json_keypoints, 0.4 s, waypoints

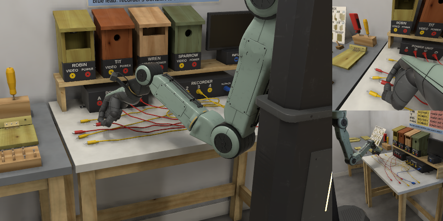R 545 317 51, -9 52 -85, 99 0 -10, 0, tips 22 42 129, 25 67 131, 8 53 77, -14 51 69. Base. Camera -778 624 630, 86 -35 -36, -38 -93 1
{"arm": {"points": [555.6, 254.5, 153.0, 535.3, 316.9, 52.0, 555.2, 316.8, 49.9], "thumb": [22.0, 42.0, 128.7], "index": [24.5, 66.7, 131.3], "middle": [8.2, 53.1, 77.1], "ring": [-14.0, 51.2, 69.0]}, "base": [0.0, 0.0, 0.000]}

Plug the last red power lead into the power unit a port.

{"arm": {"points": [555.1, 251.1, 158.5, 536.4, 313.4, 57.1, 556.6, 312.7, 55.0], "thumb": [23.1, 47.1, 126.7], "index": [25.6, 61.7, 128.3], "middle": [8.2, 53.8, 75.4], "ring": [-14.0, 51.5, 67.9]}, "base": [0.1, 0.0, 0.000]}
